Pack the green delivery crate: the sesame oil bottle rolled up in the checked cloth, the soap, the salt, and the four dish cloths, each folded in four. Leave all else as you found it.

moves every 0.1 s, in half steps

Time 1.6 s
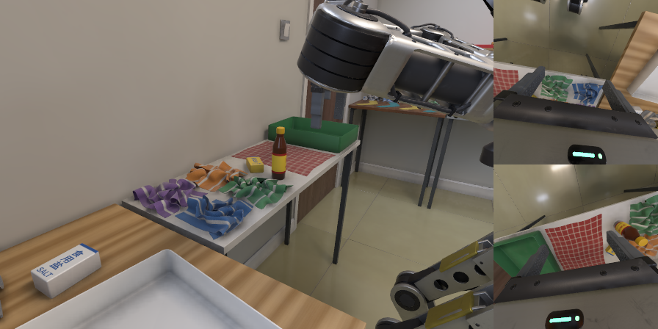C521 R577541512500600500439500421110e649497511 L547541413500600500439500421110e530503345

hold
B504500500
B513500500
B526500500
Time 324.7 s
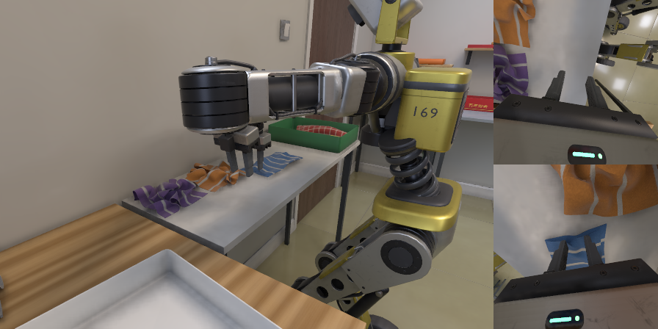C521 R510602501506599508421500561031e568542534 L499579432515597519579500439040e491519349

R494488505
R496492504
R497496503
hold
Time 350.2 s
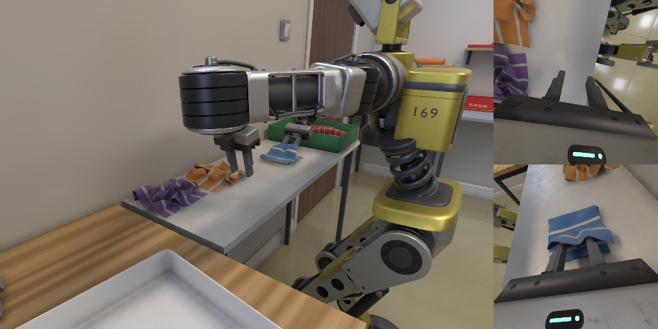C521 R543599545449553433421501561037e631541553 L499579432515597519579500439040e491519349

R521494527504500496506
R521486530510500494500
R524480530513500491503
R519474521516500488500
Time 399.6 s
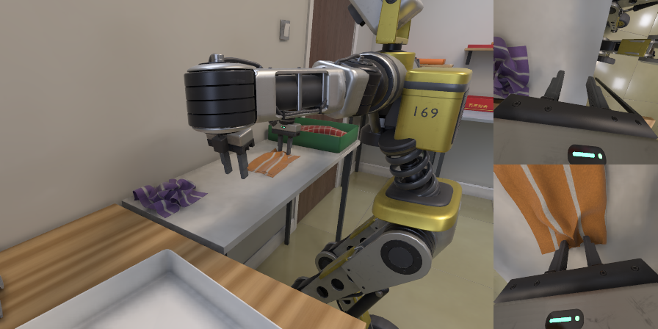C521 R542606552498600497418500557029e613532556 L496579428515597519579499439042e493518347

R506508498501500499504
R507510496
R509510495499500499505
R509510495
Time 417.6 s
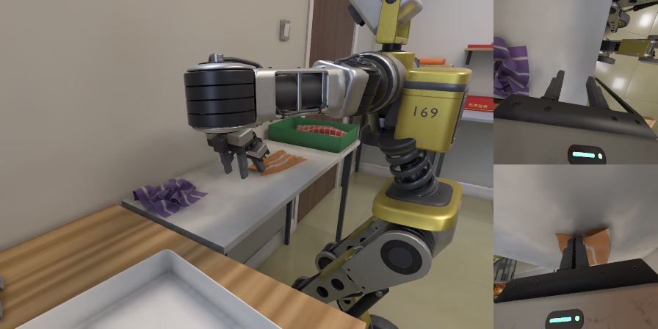C521 R516605502536585538427500569003e554535518 L496579428515597519579499439042e493518347

R501484501490500509500
R504472504484500515500
R505466506479500519500
R508464509478500520500
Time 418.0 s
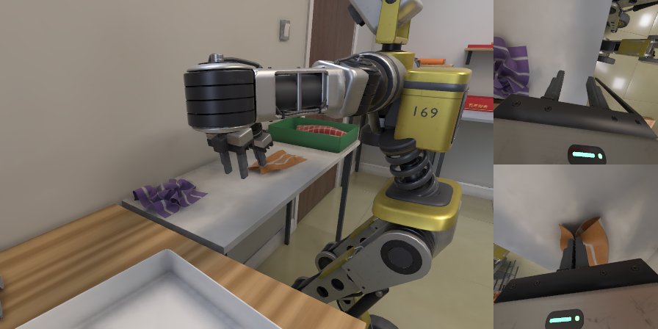C521 R517600502527592529427500569003e559531527 L496579428515597519579499439042e493518347

R509466510479500519500
R510466515479500519500
R513466518479500519500
R517470519478500520500
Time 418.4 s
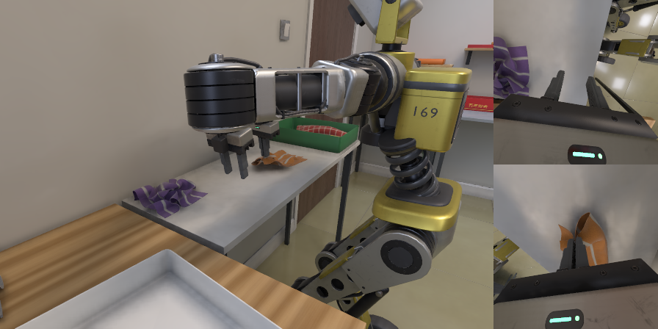C521 R520591506511599512427500568003e570528539 L496579428515597519579499439042e493518346

R517474519478500520500
R519478521479500519500
R518480524479500519500
R521482527478498520500
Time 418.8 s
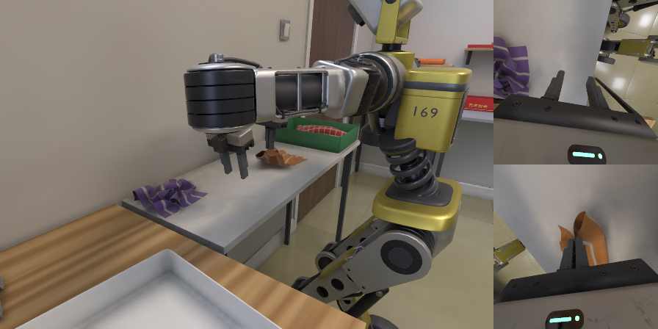C521 R524587510496600496427500568003e585528549 L496579428515597519579499439042e493518346

R521484527479498519500
R517488522484500515500
R512492516489500512500
R508496509493500507500
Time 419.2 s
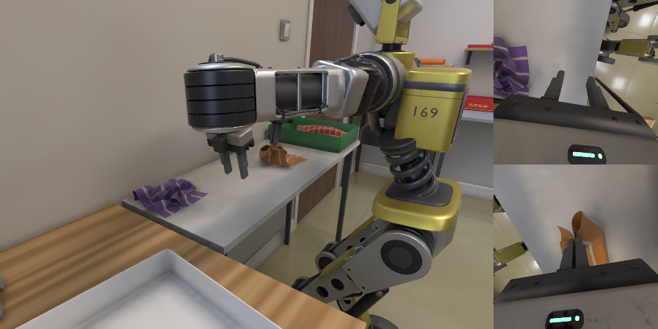C521 R527584515486598485427500568003e599529554 L496579428515597519579499439042e493518346

R503498503497500503500
hold
hold
R505502506496498504500
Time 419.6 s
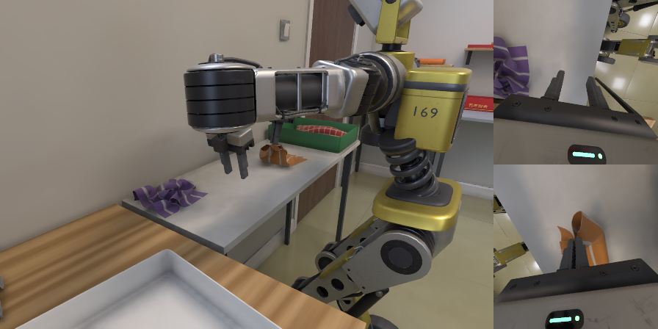C521 R527584515485598484426500568003e600529555 L496579428515597519579499439042e493518346

R512500513490498509500
R519500521481500514500
R524498527478500520500
R527498530476498521500
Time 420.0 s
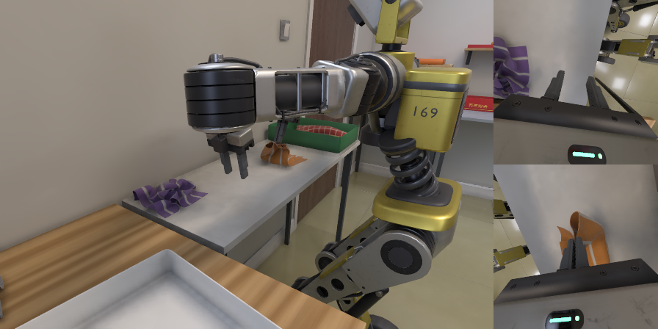C521 R532584520474592471426500567003e613531556 L496579428515597519579499439042e493518347

R525496528476498521500
R524500530476498521500
R524506530476498521500
R524512530476500521500
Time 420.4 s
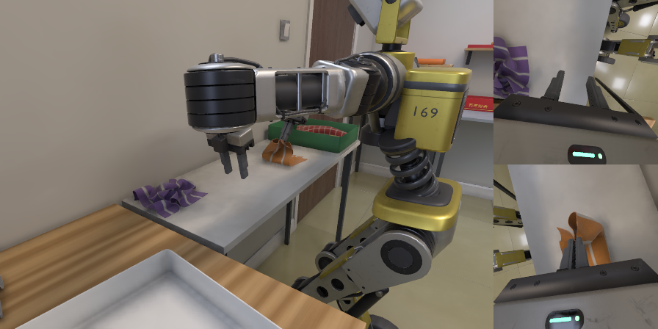C521 R537585526461580455425500566003e628533556 L496579428515597519579499439042e493518346

R524516530476500521500
R522520528478500520500
R521522527479498519500
R520524525479498519500
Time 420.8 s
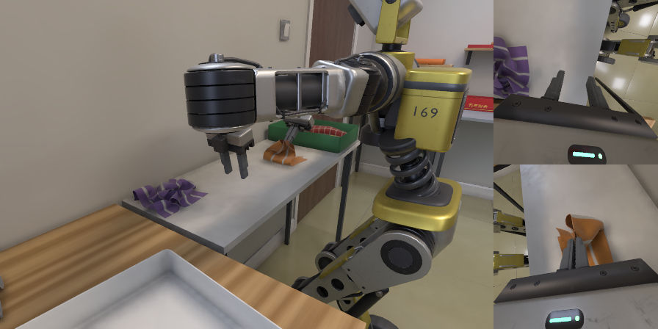C521 R542589532450565443425501566003e638535553 L496579428515597519579499439042e493518346

R520526525479498519500
R519530521481498517500
R516532518485498516500
R512528513489498512500
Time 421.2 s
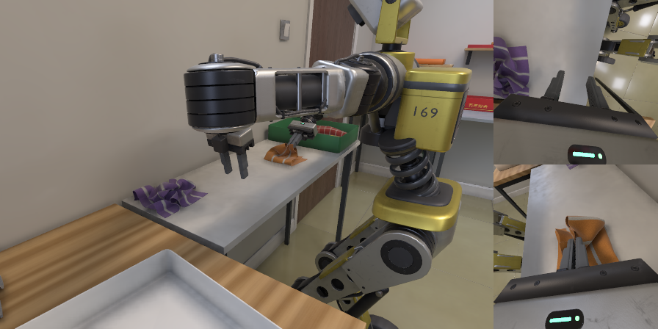C521 R545595536444551435424500565003e640540551 L496579428515597519579499439042e493518346

R509520510491500508500
R504510504
hold
hold
hold
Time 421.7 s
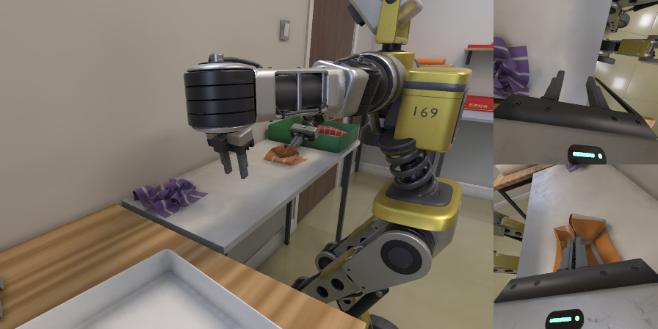C521 R546597537443547433424500565003e639542551 L496579428515597519579499439042e493518347

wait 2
R501500501500498500510
R503500503500498500519
R505500506
R509498510501500499513
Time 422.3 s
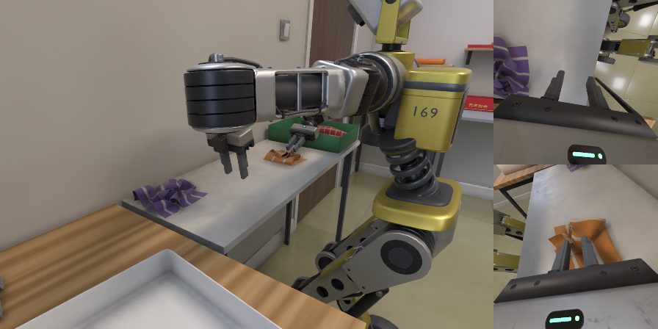C521 R546597538443547433423500564022e639542551 L496579428515597519579499439042e493518347

R513496518504502496500
R514492519507502493505
R512488516510500491500
R509484513513498488503
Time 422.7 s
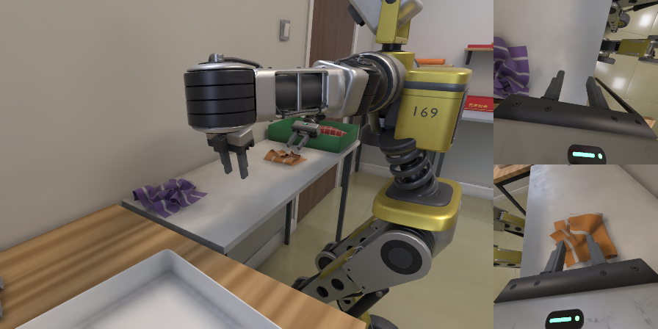C521 R549595542445553436424500565040e641539551 L496579428515597519579499439042e493518347

R506480510516500485500
R506476510518500484500
R504478507518500487500
R501482504513500488500e501478504
